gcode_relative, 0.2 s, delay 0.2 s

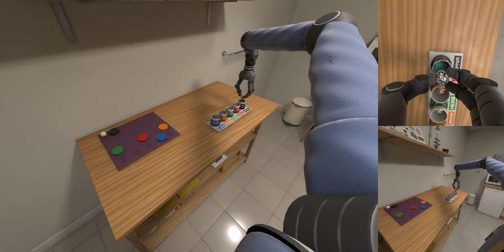R 838 -782 123, -2 -1 -100, -95 -30 3, 18, tips 0 -21 177, 15 19 178, -15 19 178. Base. Head -24 40. Camera 134 -44 626, 70 -31 -65, -41 -91 0

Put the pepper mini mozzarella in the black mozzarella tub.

G91 G1 X-1.2 Y-2.3 Z-11.1 A0.0 B0.0 C0.0 S3.6
